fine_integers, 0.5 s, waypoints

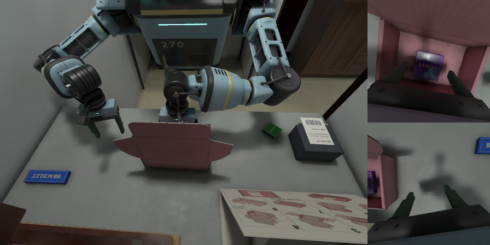R 483 -248 877, 17 4 -99, 28 -96 1, 75. L 481 -2 851, 20 0 -98, -2 -100 0, 99. Base. Camera 814 60 1390, -60 -7 -80, -7 100 -4
48350,-24828,87736,-30835,-4495,-2690,7453,48123,-227,85110,31221,-247,3170,9894,0,0,0

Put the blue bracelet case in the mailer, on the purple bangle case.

52173,-31387,86286,-29289,-10305,-2268,7453,47780,2653,90003,31238,-248,3077,9894,1,7,0
